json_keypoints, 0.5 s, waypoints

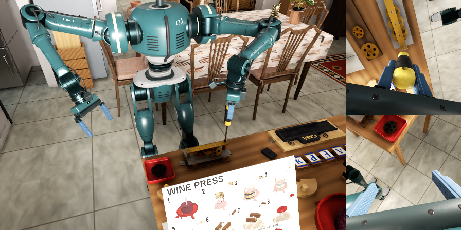R 339 -351 177, 36 37 -86, 71 -71 -1, 110. L 492 160 240, 0 1 -100, -86 51 1, 33. Base. Camera 1154 -261 816, -76 21 -61, 28 96 -1
{"right": {"points": [295.9, -395.2, 280.0, 292.7, -305.2, 177.5, 384.6, -397.1, 176.4]}, "left": {"points": [492.5, 159.4, 359.8, 469.4, 173.7, 240.0, 514.5, 146.6, 239.7]}, "base": [0.0, 0.0, 0.000]}

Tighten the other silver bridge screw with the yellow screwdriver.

{"right": {"points": [296.4, -394.8, 280.5, 292.8, -305.0, 177.8, 385.0, -396.6, 176.8]}, "left": {"points": [492.9, 158.1, 357.7, 493.3, 169.1, 237.8, 491.5, 149.2, 237.6]}, "base": [0.0, -0.1, 0.000]}
